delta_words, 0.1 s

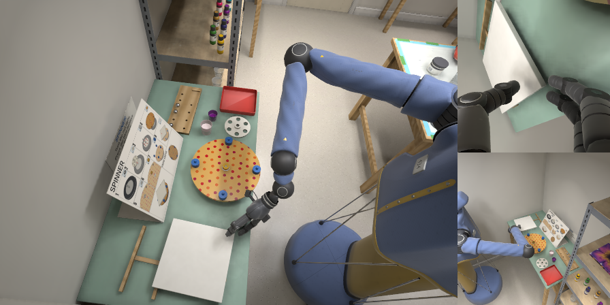R 91 1059 287, -60 70 -39, 58 71 39, 47, tips 0 -36 177, 15 34 178, -15 34 178. Base. Camera 1114, 5 85 52, 100 -6 0

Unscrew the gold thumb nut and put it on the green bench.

R right 3 up 29 away 2 tipaway 0 close 6t500503500i500497501m500498500 B500500500
